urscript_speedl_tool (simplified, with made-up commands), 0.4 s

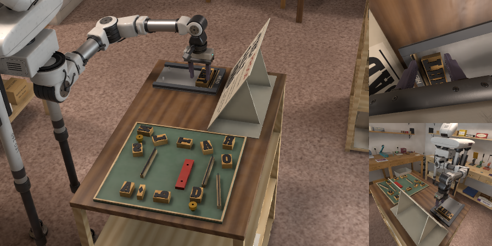R 7 1161 1798, 2 100 0, -94 2 34, 56. Base. Camera 1226, -3 61 79, 100 5 0

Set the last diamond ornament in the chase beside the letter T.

speedl(in_tool([0.278, -0.007, -0.018, -0.02, 0.02, 0.61]), a=5)
rq_move(111)
set_base([0.000, 0.000, 0.000])
